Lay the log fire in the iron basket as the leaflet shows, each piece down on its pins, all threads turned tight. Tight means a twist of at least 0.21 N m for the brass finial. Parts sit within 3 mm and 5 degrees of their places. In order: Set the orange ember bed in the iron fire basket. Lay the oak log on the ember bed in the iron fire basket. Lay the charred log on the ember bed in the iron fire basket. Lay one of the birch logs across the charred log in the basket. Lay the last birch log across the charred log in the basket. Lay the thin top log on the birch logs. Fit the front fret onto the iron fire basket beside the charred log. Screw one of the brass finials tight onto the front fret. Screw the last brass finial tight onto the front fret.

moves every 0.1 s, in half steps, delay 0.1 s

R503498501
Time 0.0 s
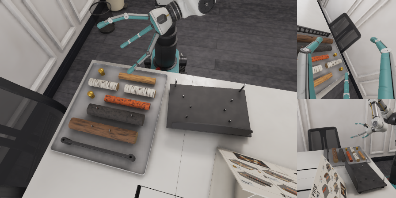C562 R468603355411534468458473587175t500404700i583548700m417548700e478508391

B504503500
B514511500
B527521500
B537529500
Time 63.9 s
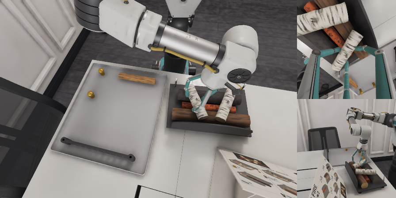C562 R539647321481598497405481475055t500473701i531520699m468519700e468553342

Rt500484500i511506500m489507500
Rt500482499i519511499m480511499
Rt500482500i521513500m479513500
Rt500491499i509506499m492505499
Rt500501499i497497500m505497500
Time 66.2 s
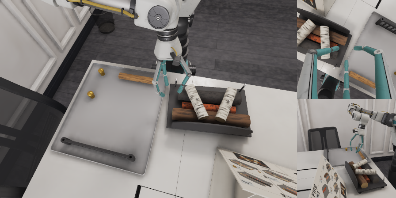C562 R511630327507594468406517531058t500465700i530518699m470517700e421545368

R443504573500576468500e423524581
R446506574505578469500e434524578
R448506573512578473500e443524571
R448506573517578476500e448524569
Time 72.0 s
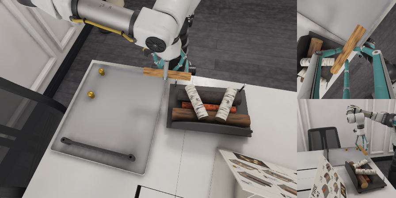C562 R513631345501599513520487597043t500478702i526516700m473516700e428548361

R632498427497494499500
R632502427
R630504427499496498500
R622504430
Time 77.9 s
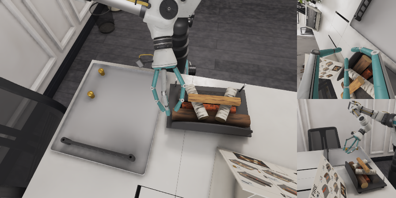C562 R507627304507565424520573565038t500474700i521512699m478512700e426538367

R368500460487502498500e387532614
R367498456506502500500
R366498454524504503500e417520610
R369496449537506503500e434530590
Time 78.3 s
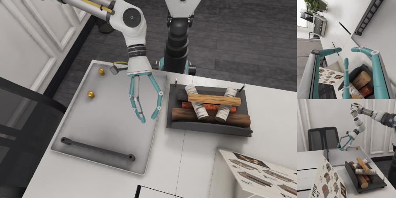C562 R487628297507560421522577560038t500474700i521512699m478512700e409544382

R373496450543506503500e452534566
R377498449547506504500e474522536
R381502450547504504500e491512511
R384508453548504506500
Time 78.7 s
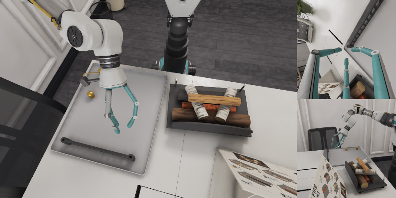C562 R466629291503577436523561575038t500474700i521512699m478512700e401547394

R389514454549506508500
R396524456549506508500
R405534459549506508500
R426548467547506508500
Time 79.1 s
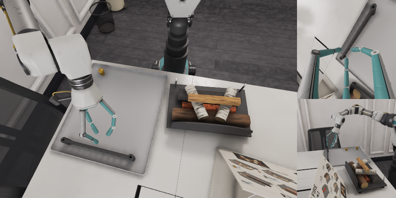C562 R446634284498592462524537590038t500474700i521512699m478512700e404548388

R446554475540504508500
R470542484529504505500
hold
hold
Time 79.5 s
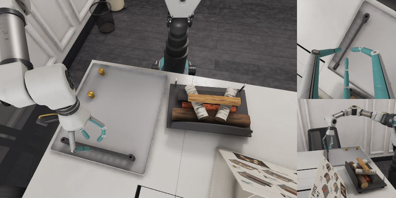C562 R439641282495598479525522594038t500474700i521512699m478512700e409550379

R501500502
hold
hold
hold
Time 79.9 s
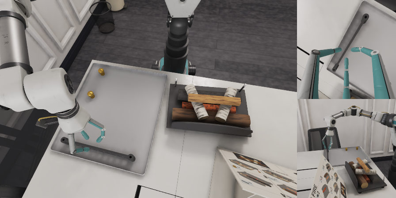C562 R438642282494598481525520595038t500474700i521512699m478512700e410551377

hold
R499512492510498497500
R496530482520498496500
R495552478531498492500
R496562482532500490500
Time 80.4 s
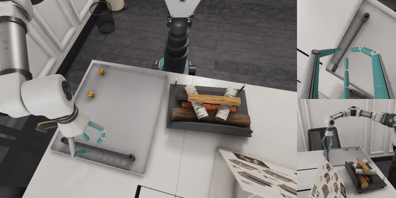C562 R438645281496599486525514596038t500474700i521512699m478512700e412552375

R499562492525500492500e544548446
R501556497
R503544501
R503532501
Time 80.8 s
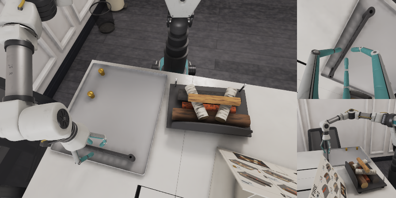C562 R437655280500600499525501597038t500474700i521512699m478512700e419559366

hold
R501508502
hold
hold
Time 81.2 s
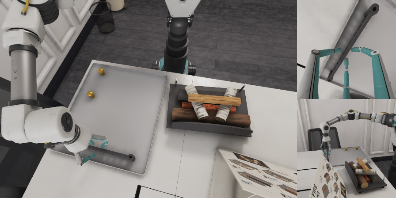C562 R438658280500600500525500597038t500474700i521512699m478512700e420561365

hold
hold
Rt500514500i496498500m505497500
Rt500518498
Rt500519496
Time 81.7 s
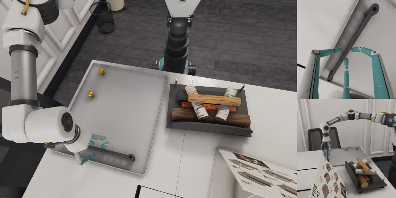C562 R437658280500600499525501597028t500483700i519511699m481511700e419561365

Rt500518495m501500500
R503496503t500520494
Rt500520493i499497500m501497499
Rt500521491i499491500m501492499
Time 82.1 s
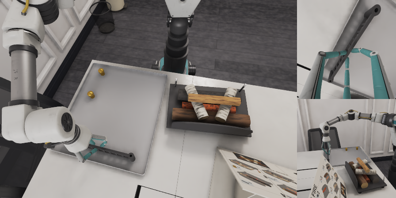C562 R437658279500600499525501597020t500496697i518515700m482514700e419561365

Rt500522490i498485499m502485498
Rt500523489i497479498m502479497
Rt500524488i496476496m504476496
hold
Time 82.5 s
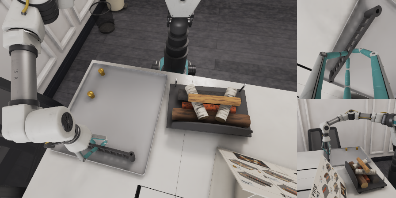C562 R437658280500600500525501597019t500499697i518515701m482515700e419561365

hold
R503480501
R503460503
R510428505
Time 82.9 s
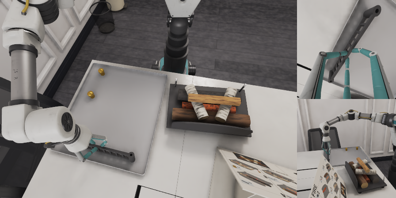C562 R437658280500600500525500597019t500498697i518514701m482514701e419561365

R520394510
R541370523
R559368534500498500500
R582380547
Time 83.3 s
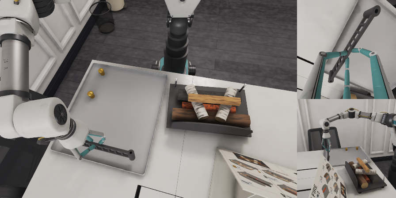C562 R439646281500600499525501597019t500497697i518514701m482514701e418555367

R598396557e504442518
R613414565502498499500e507446515
R620430569e511452509
R626444571502496499500e516458503
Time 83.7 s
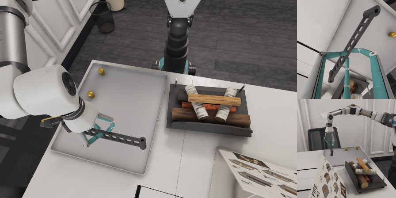C562 R453630288500600499524501597019t500497697i518514701m482514701e418545371

R629454575
R631464574500496500500
R633472575500496500500
R633478575500496500500
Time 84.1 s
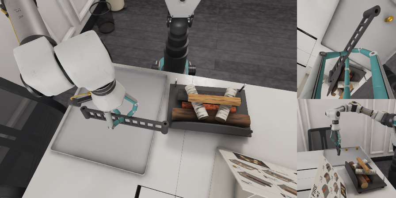C562 R473623298500600499523501597019t500497697i518514701m482514701e421538371

R634484577502494499500
R633488575
R635490575502494499500e554476470
R633492575e563474467
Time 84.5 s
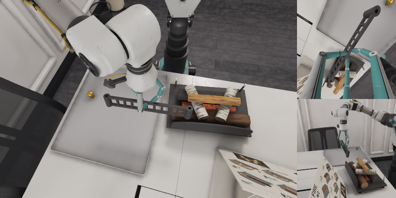C562 R493621310500600499520501598019t500497697i518514701m482514701e427534368

R634492577500496500500e567472468
R634494577500496500500e573476466
R634496577e580476466
R633498575499496498500e586480466
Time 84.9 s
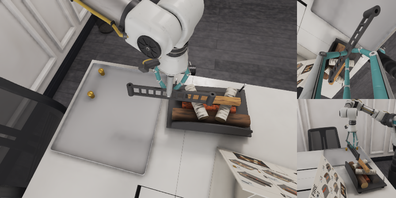C562 R513621321499600499518501598019t500497697i518514701m482514701e438530362

R633500575e595480468
R633504575e599484468
R633508575501498497500e605490469
R629520575502498499500e608496470
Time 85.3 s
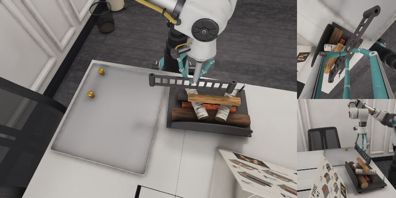C562 R534622332499600499516501599019t500497697i518514701m482514701e453526357

R620530569e607502472
R595540556500498500500
R570544541
R539542525
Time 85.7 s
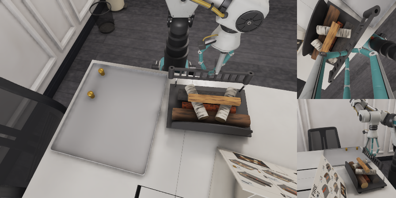C562 R553627342499600500515500599019t500497697i518514701m482514701e470525353

R521534514
R508520506
hold
hold
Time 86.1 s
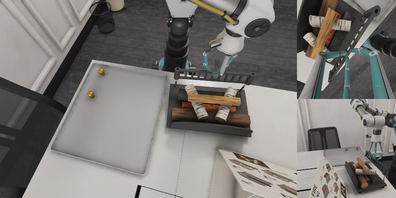C562 R558633345500600500515500599019t500497697i518514701m482514701e476528350

hold
hold
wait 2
R502494499506500498500
R501496497512500498500
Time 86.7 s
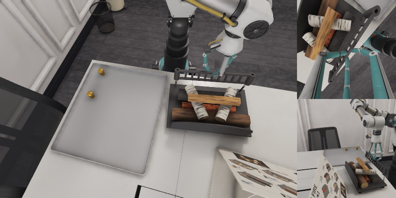C562 R558634345500600500515500599019t500497697i518514701m482514701e476528350

R502498493516500497500
R502498493518500498500
R502498493518500498500
R502498493518500498500
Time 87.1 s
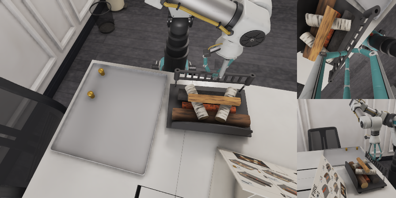C562 R558634344501600507515493599019t500497697i518514701m482513701e474532348

R502498493518500498500
R502498493518500498500
R501498496
R502498499508500499500
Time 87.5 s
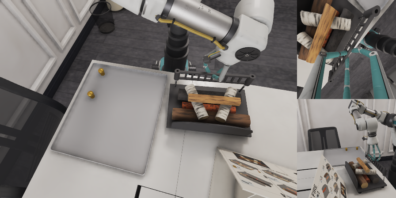C562 R558635343502599517515483597019t500497697i518513701m482513701e473537346

hold
hold
hold
hold
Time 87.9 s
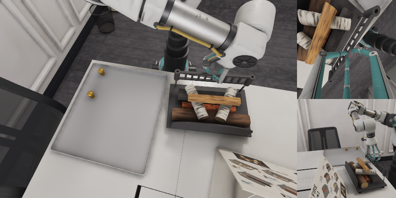C562 R558635343502598520515480597019t500497697i518513701m482513701e472539346

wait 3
R503496501
R503500503500498500500
R501502504
R501504504
R501506502
